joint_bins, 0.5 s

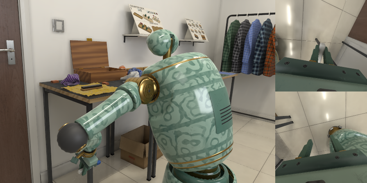R joints 10 83 -59 141 33 -68 7, 233 -320 466, 0 1 -100, -100 -1 0, 60. L joints 20 73 -39 129 43 -67 -9, 440 338 480, 35 0 -94, 94 1 35, 15. Torso joints 39. Base. Camera -356 868 1094, 64 -73 -22, -75 -67 4

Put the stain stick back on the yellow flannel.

128 128 128 128 128 128 128 139 140 163 148 136 143 149 125 23 128 128 128 128
